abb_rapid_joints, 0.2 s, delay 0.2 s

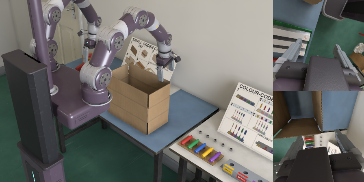R joints -3 35 26 73 0 36 -95, 563 -158 1088, 17 1 -99, 98 13 17, 94. L joints 11 21 31 95 -1 43 -93, 396 258 1087, -18 -2 -98, -98 -13 18, 94. Torso joints 874. Base. Camera -712 -1166 2014, 61 58 -54, 70 -72 0
T_ROB_R: MoveAbsJ [-3.4,35.1,26.1,73.2,0.3,36.0,-94.5], vmax, fine, tool0;
T_ROB_R: g_MoveTo 94.0;
T_ROB_L: MoveAbsJ [11.1,21.1,31.1,94.8,-1.1,43.3,-92.8], vmax, fine, tool0;
T_ROB_L: g_MoveTo 94.0;
Set_torso [874.4];
Set_base [0.0,0.0,0.0];

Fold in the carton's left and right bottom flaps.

T_ROB_R: MoveAbsJ [-3.4,35.3,26.0,73.0,0.4,36.1,-94.6], vmax, fine, tool0;
T_ROB_L: MoveAbsJ [11.0,21.2,31.0,94.7,-1.1,43.4,-92.6], vmax, fine, tool0;
Set_base [1.3,0.0,-0.8];
